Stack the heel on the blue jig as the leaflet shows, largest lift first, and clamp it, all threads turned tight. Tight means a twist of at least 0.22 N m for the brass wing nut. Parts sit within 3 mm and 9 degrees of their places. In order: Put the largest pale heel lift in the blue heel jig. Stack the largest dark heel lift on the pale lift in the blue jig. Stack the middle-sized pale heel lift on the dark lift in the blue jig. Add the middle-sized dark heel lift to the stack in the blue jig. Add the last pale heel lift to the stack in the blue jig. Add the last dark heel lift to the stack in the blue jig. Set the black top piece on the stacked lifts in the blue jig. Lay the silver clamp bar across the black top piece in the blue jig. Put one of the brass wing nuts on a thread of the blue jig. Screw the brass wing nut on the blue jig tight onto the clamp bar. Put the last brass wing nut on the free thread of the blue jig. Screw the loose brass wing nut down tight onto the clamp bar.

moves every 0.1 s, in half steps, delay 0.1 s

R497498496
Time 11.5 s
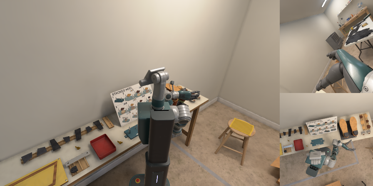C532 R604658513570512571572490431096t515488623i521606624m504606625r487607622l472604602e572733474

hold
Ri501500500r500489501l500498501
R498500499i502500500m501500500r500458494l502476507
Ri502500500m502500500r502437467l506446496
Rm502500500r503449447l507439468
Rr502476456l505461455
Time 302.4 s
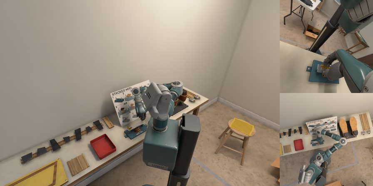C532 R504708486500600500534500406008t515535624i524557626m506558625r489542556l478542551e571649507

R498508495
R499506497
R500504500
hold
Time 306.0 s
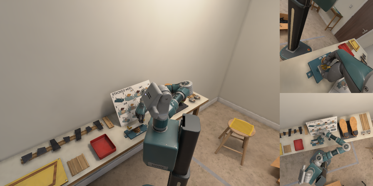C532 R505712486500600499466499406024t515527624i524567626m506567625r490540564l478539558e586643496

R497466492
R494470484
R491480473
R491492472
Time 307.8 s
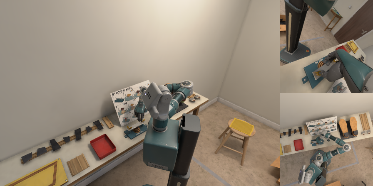C532 R503705481500600499466499406026t523530624i524573627m506570627r490540567l479539560e586643495

Rt522558458i501550474m498563479r493596531l482563538
Rt497548462i500528479m498539480r494589501l481577514
Rl485560488
Rt491509494i499501500m499502498l495524486
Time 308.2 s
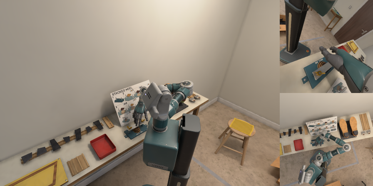C532 R503705481500600499466499406033t568592582i527638603m505643612r483624614l463593604e586643495

Rt497494505i493478518m499478513r501494504
Rt495479512i490445529m499432513r502455517l503481511
Rt484466512i492421522m501406480r506414496l513440508
Rt472457503i497431507m503425454r506416459l518427482
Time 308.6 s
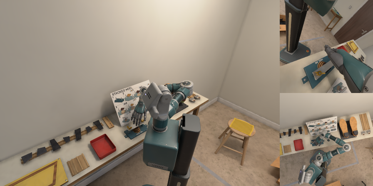C532 R503705481500600499466499406008t557595582i520619618m503618624r484624613l458614593e586643495

Rt470462494i501459497m502466454r504450451l514445459
Rt481475494i501484496m501493478l509480463
Rt490487498i501494498m500499493l503497482
Rt496496498r500500494
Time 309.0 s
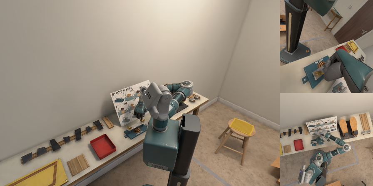C532 R503705481500600499466499406000t526549583i517551625m506544577r490540572l477539565e586643495

R499508497t497498498i500496499l501500498
R498522495i500497499
R496530494i500498500
R491528496i500501500
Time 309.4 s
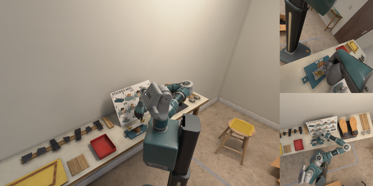C532 R503707481500600499466499406000t521545580i517546624m506543575r490540567l478539560e586643496

R486520502500498500500
R478510514500494500500i500502501
R483504527502492501500
R493500539502490501500
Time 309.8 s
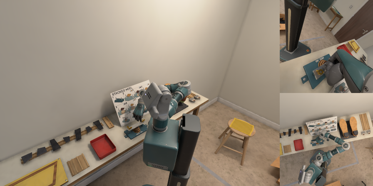C532 R500711482500600499467499406000t521544580i517547624m506543575r490540567l478539560e583644499

R513500537500490500500
R530500530500490500500
R542500514500490500500i500496499
R546500491501490498500
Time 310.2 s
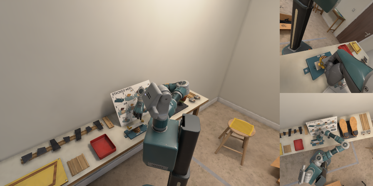C532 R502711489500600499474499404000t521544580i517551626m506543575r490540567l478539560e582644499

R541500466501490498500i501496499
R522500453501490498500
R497500450500490500500
R473500458500488500500
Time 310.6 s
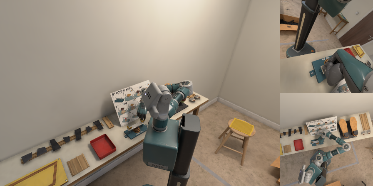C532 R509711484500600500481500402000t521544580i518544623m506543575r490540567l478539560e586643496

R458500477500488500500i499502501
R452500499500490500500
R458500522500492500500i499503501
R473500538500492500500i499503501
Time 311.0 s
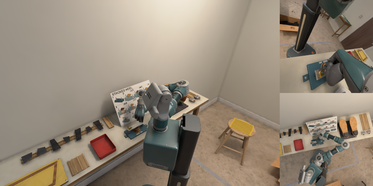C532 R502711480500600500488500401000t521544580i518545624m506543575r490540567l478539560e579645501

R497500543500490500500i499502501
R521500539500490500500i500499500
R537500524500490500500
R547500505500490500500i500497499e532494480
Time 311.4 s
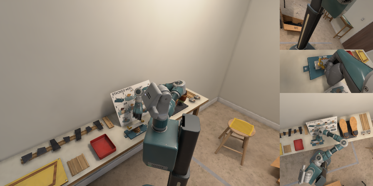C532 R500711488500600500494500400000t521544580i517551626m506543575r490540567l478539560e576646504

R547500480500490500500
R537500460500490500500i500497499
R511500450501488498500i500499500
R485500453501488498500i499502501
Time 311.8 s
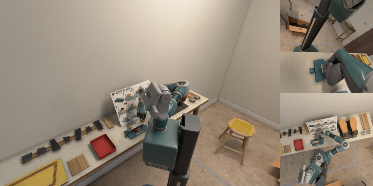C532 R508712487499600500501500400000t521544580i518545624m506543575r490540567l478539560e581645500

R465500468500490500500i499504501
R453500486500490500500
R455500510500490500500
R464500529500490500500
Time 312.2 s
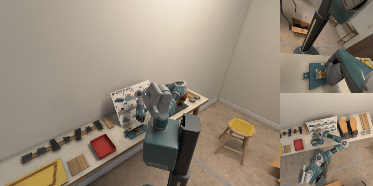C532 R504712480500600500508500400000t521544580i518546624m506543575r490540567l478539560e576647504

R485500541500492500500
R506500543500490500500i500499500
R528500534500490500500i500499500
R543500516500490500500
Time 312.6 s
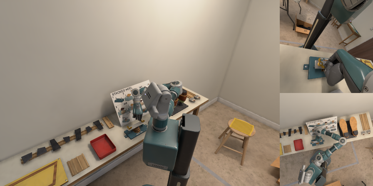C532 R500712487500600500515500401000t521544580i516552626m506543575r490540567l478539560e570649507

R548502492500490500500i500498499
R542500472500490500500i500497499
R527500457500490500500i500497499
R502500450500490500500i500501500
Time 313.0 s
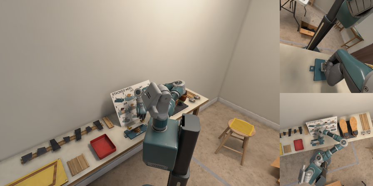C532 R507712488500600499522499402000t521544580i517547624m506543575r490540567l478539560e576646504

R479500457500490500500i500502501
R460500472500490500500i499504501
R453500495500490500500i499504501
R456500519500490500500
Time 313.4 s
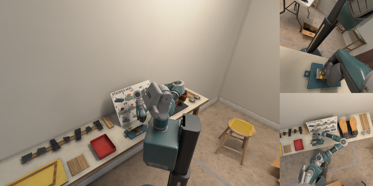C532 R505712480500600500529500404000t521544580i518546624m506543575r490540567l478539560e572648506

R472500535500490500500i499503500
R494500544500490500500i500502500
R515500538502490501500
R529500523502490501500
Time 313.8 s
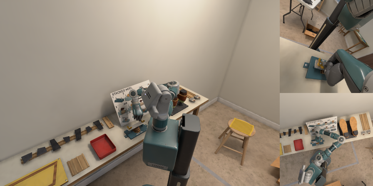C532 R499712486500600499536499407000t521544580i517548624m506543575r490540567l478539560e565650510

R530500508501492498500i499502500e520500492
hold
R505500498500498500500i499502501
hold
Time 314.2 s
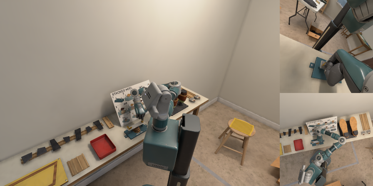C532 R503712489500600500540499408000t521544580i517546624m506543575r490540567l478539560e568650508

Ri499504501
R504500497i499505502
R516500494i499506502
R528502489i499506502
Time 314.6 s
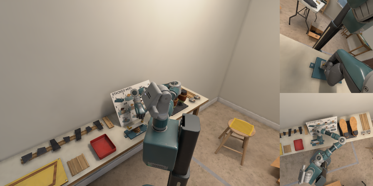C532 R504712489500600499541499409000t521544580i518545623m506543575r490540567l478539560e568650508

R530502474
R523500462i499505501
R504500455
R484500459i499507502
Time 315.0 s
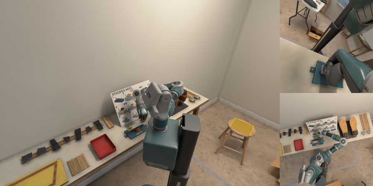C532 R508712486500600500541500409000t521544580i517547624m506543575r490540567l478539560e573648506

R469498476i499504501
R464498492
R466498506500506500500i500498499
R473500514500520500500i500496499
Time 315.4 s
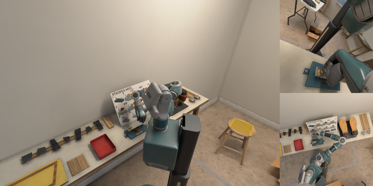C532 R504712481500600500541499409000t521544580i516553625m506543575r490540567l478539560e568650508

R482500518502558501500i501494498
R492500521502592501500i501493498
R500498522502596501500i501492497
R505498522502582501500i501491497e566480454
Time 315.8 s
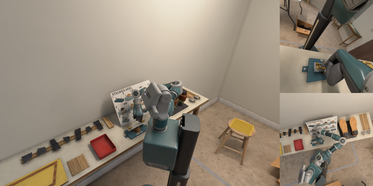C532 R500712484500600500507500400000t521544580i517552625m506543575r490540567l478539560e573648506

R508500521502564501500i502488496e553482459
R508500520500552500500i502486495e549486463
R511502519500542500500i503483494e535482468
R512502517502534501500i504479492e532488471
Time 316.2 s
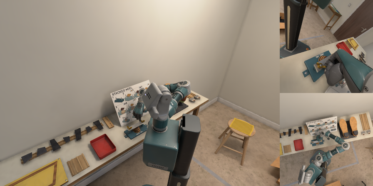C532 R501712487500600499460499408000t521544580i516557627m506543575r490540567l478539560e584644498

R513502515503528499500i504477491
R513502515503522499500
R514504513503514499500
R512504512503508499500
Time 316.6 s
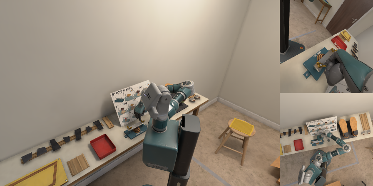C532 R501712488500600499442499418000t521544580i518560628m506543575r490540567l478539560e588641493

hold
hold
R504504502503494499500
R495504491503490499500
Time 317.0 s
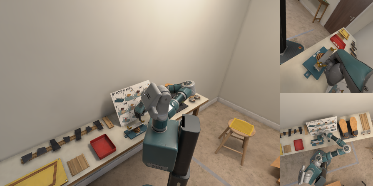C532 R502712489499600499439499420000t521544580i518561628m506543575r490540567l478539560e589641492

R491504482
R490500480
R493496481503498499500i502480492
R496490485i501488495
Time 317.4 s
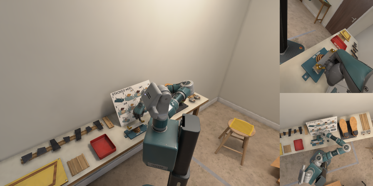C532 R500712486500600499443499418000t521544580i518549625m506543575r490540567l478539560e587642494

R498478490i502489495
R500470496
R501466498
R500462496i499503502
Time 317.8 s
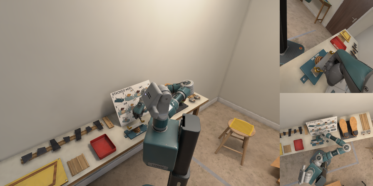C532 R499709485500600500443500418000t521544580i519538620m506543575r490540567l478539560e587641494

R501440494505500503500i498507503
R504416491510500507500i499507503
R510392485519500511500i499506502
R514384480526500515500
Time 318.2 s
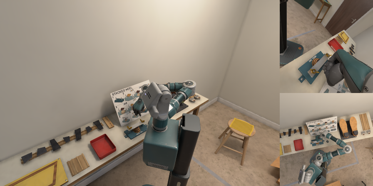C532 R499697484498600503443501418000t521544580i518543623m506543575r490540567l478539560e590641491

R517390479532500517500i500502501
R517404479529500518500i500501501
R510432483523498513500
R505458489514498509500e511516492
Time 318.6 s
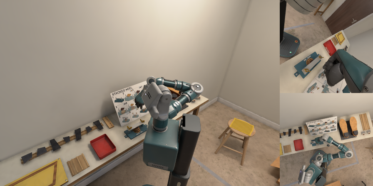C532 R502675481487596523442511419000t521544580i518548625m506543575r490540567l478539560e598641482

R500482496507500503500e501516503
hold
hold
hold
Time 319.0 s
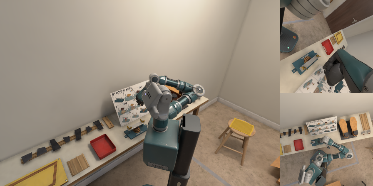C532 R503670480483594530442515420000t521544580i518547624m506543575r490540567l478539560e599643482

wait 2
Rt500500502i499504501
Rt499498517i498518504m500501511r500499504l500499501
Rt497482538i499536505m499512532r500501524l500497514
Rt495454541i501549501m498542547r498527550l498510538
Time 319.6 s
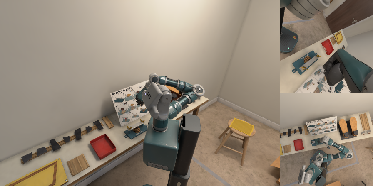C532 R503670480483594529442514420000t520544590i516555627m506543581r490539569l478538561e599643482

Rt496450526i503543497m498555538r497555550l494543546
Rt498461506m499544517r497564528l493563528
Ri503512497m500524502r500543505l495554505
Rt499493498m500513499r501519498l500524495
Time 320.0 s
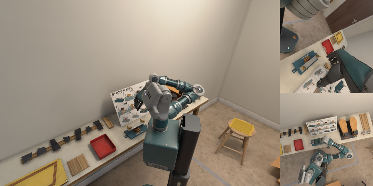C532 R503670480483594529442514420092t516492624i519602625m504597626r487596624l472587609e599643482

Rl501508496
Rm500504500l501505497
Rt500499500l499506497
Rl499505497
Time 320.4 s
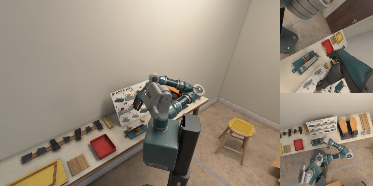C532 R503670480483594529442514420096t515488623i521606624m504606625r488607622l473601604e599643482

hold
hold
hold
hold
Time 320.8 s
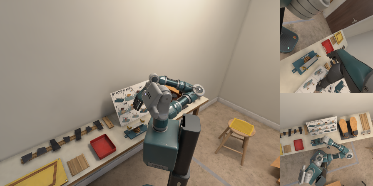C532 R503670480483594529442514420096t515488623i521606624m504606625r488607622l473601604e599643482

hold
hold
hold
hold
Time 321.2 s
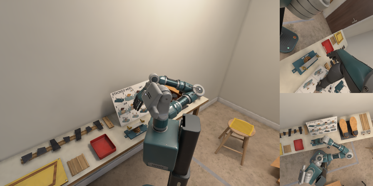C532 R503670480483594529442514420096t515488623i521606624m504606625r488607622l473601604e599643482

hold
hold
hold
hold
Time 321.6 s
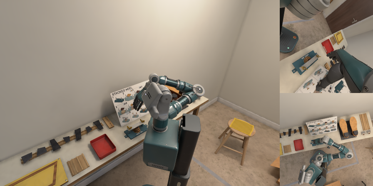C532 R503670480483594529442514420096t515488623i521606624m504606625r488607622l473601604e599643482

done
